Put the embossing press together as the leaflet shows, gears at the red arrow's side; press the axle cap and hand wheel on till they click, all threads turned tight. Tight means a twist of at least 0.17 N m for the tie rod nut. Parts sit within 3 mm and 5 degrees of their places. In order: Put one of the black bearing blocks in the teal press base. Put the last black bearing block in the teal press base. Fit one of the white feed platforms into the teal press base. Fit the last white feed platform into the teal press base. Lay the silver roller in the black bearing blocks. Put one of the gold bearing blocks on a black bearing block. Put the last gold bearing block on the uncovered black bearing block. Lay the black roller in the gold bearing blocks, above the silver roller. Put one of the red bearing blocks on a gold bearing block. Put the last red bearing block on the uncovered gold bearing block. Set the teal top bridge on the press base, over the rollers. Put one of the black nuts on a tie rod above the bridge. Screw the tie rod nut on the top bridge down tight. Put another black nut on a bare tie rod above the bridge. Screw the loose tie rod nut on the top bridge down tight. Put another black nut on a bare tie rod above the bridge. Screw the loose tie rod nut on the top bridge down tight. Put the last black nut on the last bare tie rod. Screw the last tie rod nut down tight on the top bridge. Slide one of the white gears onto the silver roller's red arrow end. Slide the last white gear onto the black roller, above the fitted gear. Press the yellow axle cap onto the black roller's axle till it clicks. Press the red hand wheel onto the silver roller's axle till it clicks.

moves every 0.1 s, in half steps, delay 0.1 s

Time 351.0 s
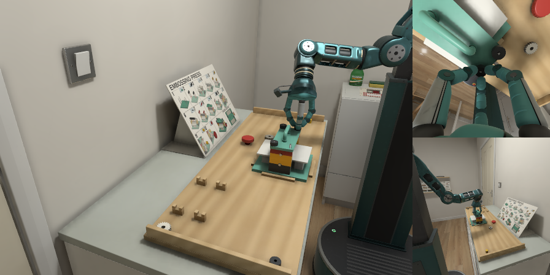C524 R579598485501600500543499590016t500483653i514508653m487508652e653542492

R500506500500606502500
R500508502500604502500t500502499
R500506500502598502500
R500506500502562502500m499500501
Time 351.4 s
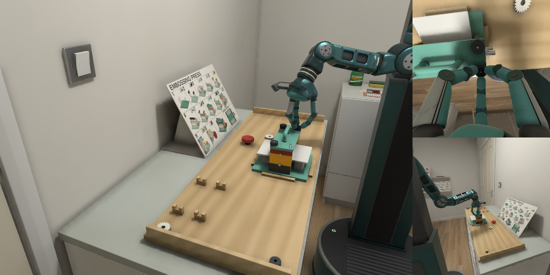C524 R579598485501600500594499535016t500484653i514508652m486508652e661545488

hold
Rt500502500i499499500
R500506502500502502500
hold
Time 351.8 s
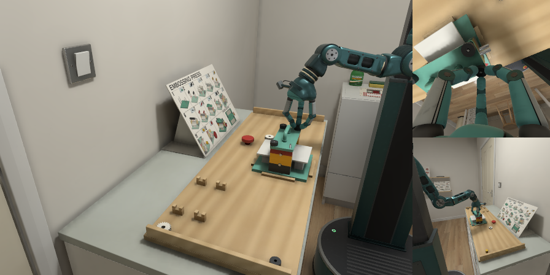C524 R579598485501600500598499517016t500484652i514508652m486508653e662546487

hold
R500498500i499499500
R500490500500494500500
R500492500500458500500
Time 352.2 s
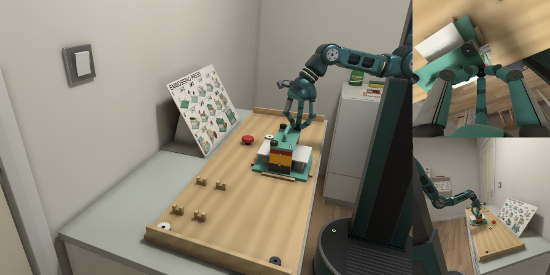C524 R579597485500600500598500518015t500485653i513508652m485508653e662546487

R500496502500420500500t500499500i501500500m501500500
R500498500498402500500
R498498500498398500500m501500499
R498500502500396500500
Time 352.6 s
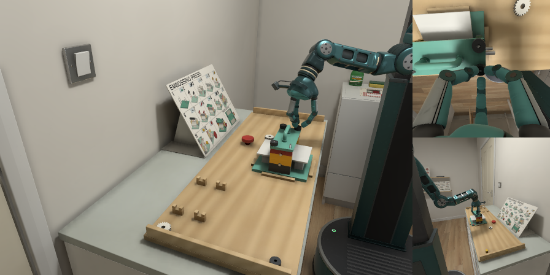C524 R580597485501600500571499570015t500485653i514508652m486508653e656543491

R498500502500396500500
R498498500498398500500
R498498500498398500500
R500500500500398500500
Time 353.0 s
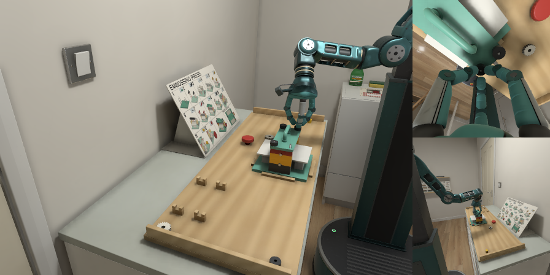C524 R579597485500600501501499600015t500484653i514508652m486508652e643536493

R500500500500406500500
R500508498500442498500
R500514498500486498500
R500512500500540500500
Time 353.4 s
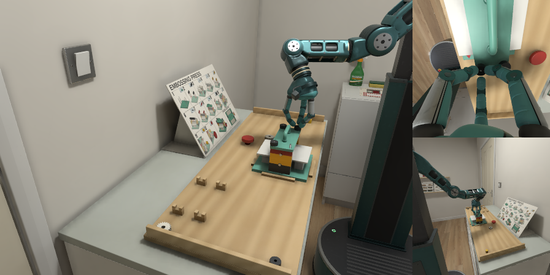C524 R579598485500600500448500586015t500485652i514508652m486508652e635530493

R500508502500584500500
R502508502502602500500
R500508502500606500500t500499500
R500508502500606500500i500500501
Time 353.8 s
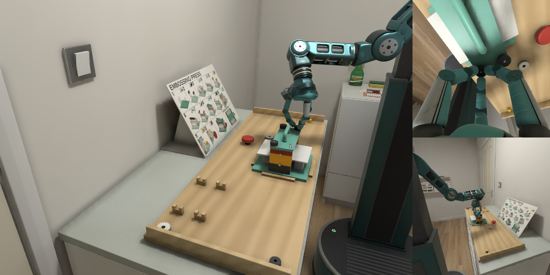C524 R579598485500600501505499600015t500485652i514508652m486508652e647538493

R502508502500606500500
R502506500500604500500t500500501
R502506500500604502500
R502506500502606502500
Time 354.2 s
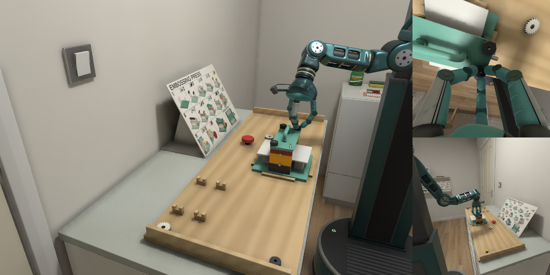C524 R579598485501600500574499567016t500483653i514508653m486508652e658544490

R502504498502598502500
R500498498500562502500m501499501
R500490500500516502500
R500492500500462500500t500502499
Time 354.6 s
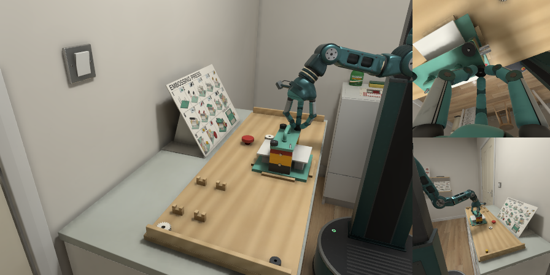C524 R579598485501600500598499519017t500483653i514508653m486508653e662546487

R500496500500420500500t500501499m501500499
R500498500500402500500i500500499
R498498502500396502500
R498500502498396500500
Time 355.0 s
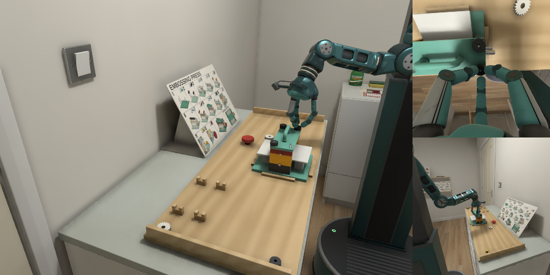C524 R580597485501600501578499563014t500485652i514508653m487508652e658544490

R498500500498398500500
R498498500498398500500
R498498500500398500500
R498498500500398500500
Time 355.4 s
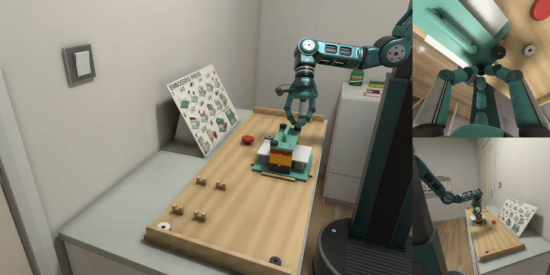C524 R579597485500600501501499600014t500484652i514508652m487508652e643536493

R500500500500406498500
R500508500500440498500
R500514498500486500500
R500512500500540500500
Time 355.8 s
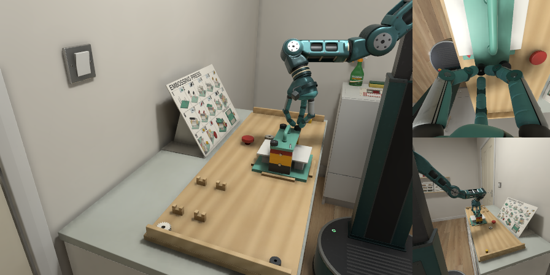C524 R579598485500600500448500585014t500485652i514508652m487508652e635530493

R500508502500584500500
R500508502500602500500t500499501i500500501
R500508500500606500500m499500501
R500508500500606500500
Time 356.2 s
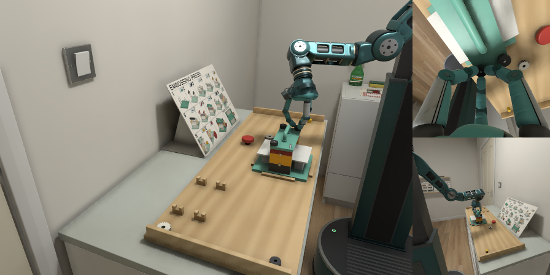C524 R579598485500600500505499600015t500485652i514508652m487508652e647538493

R500508502500606500500
R502508502502606500500t500499501
R502508500502604500500
R502508500500604502500
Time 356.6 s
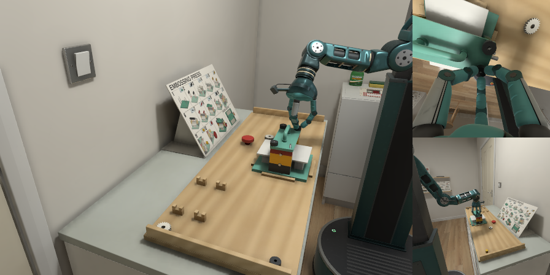C524 R579598485501600500574499567015t500484652i514508653m486508653e658544490

R500506500500598502500t500499501
R500498500502562502500
R500492500502516502500
R500494500500462500500m500500499
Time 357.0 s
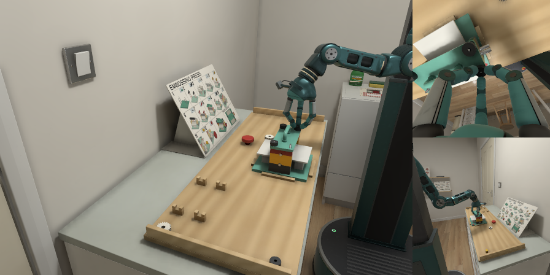C524 R579598485501600500598499518016t500483653i514508653m486508653e662546487

R500496502500420500500
R500498500500402500500t500501499
R498498500500396500500
R498498500498396500500
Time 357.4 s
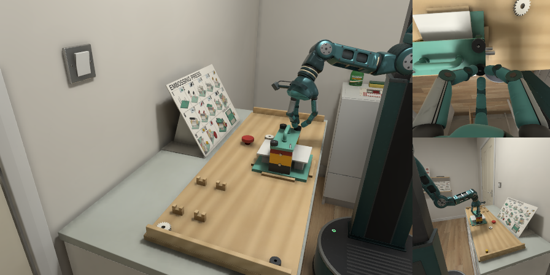C524 R580597485501600501571498570016t500484653i514508653m486508652e656543491

R498500502498398500500
R498500502498398500500
R498498500500398500500
R498498500500398500500
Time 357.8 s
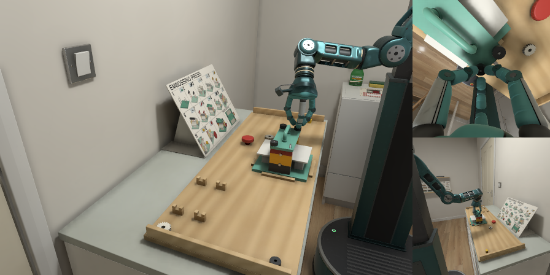C524 R579597485500600501501499600015t500484652i514508653m486508652e643536493

R500500500500404498500
R500508498500440498500
R500514498500488500500
R500512500500542500500
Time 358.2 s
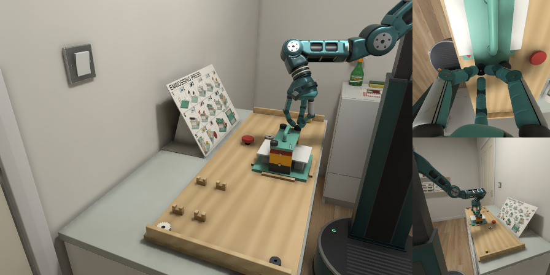C524 R579598485500600501448499586015t500484652i514508653m486508652e635530493

R500508502500582500500
R500508502500602500500m501500501
R500508500500606500500
R500508500500606500500i500500499
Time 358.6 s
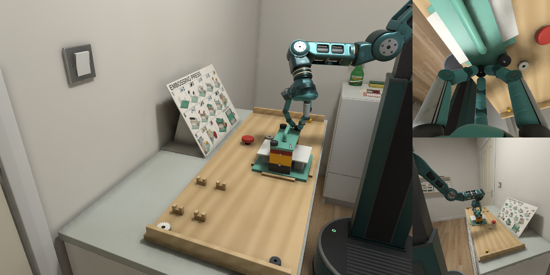C524 R579598485500600501496499600015t500484652i514508653m486508652e643536493

R500508502500606500500
R502508502500606502500
R502508500502606502500
R500506500502604500500t500500501
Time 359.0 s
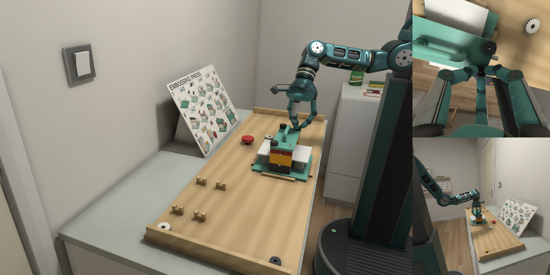C524 R579598485501600500568499574016t500484652i514508652m486508653e656543491

R500506502500598502500
R500506502500562502500
hold
Ri500500501m501499500
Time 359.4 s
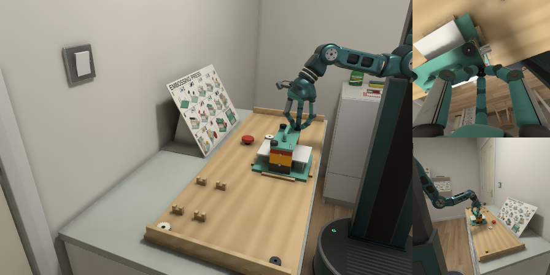C524 R579598485501600499598499517016t500484653i514508652m486508653e662546487

hold
R500506502i499500501m501499499
R500498502
R500492502500494500500m502499499
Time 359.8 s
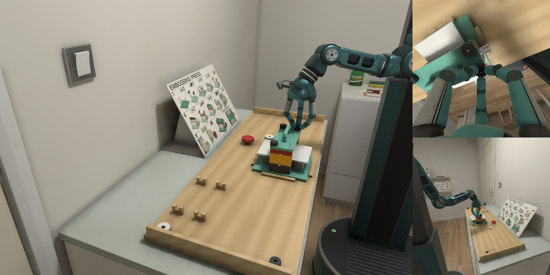C524 R579598485501600500598499517016t500484653i514508653m486508653e662546487

R500492500500458500500t500500499
R500496500500420500500i500500499m501500500
R500498500500402502500m499500500
R498498500498398502500
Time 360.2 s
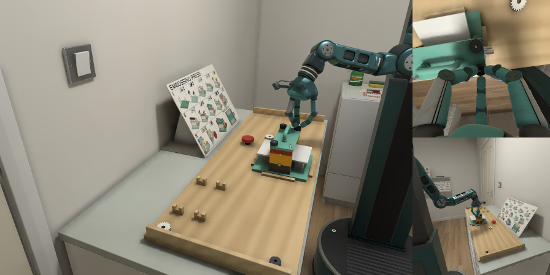C524 R580597485501600501578499563014t500484652i513508652m487507652e658544490

R498500500498398500500
R498500502500398500500
R498500502500396500500
R498498502500398500500
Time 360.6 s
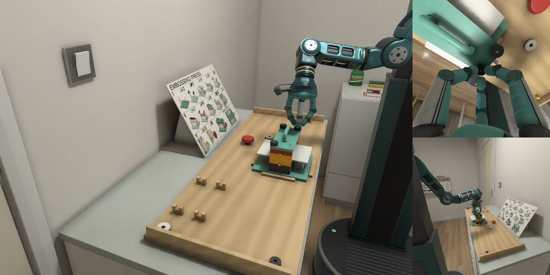C524 R579597485500600501510499599015t500484652i514508652m486508652e647538493

R498498500500398500500
R500500498500404498500
R500508498498440498500
R500514500500488500500
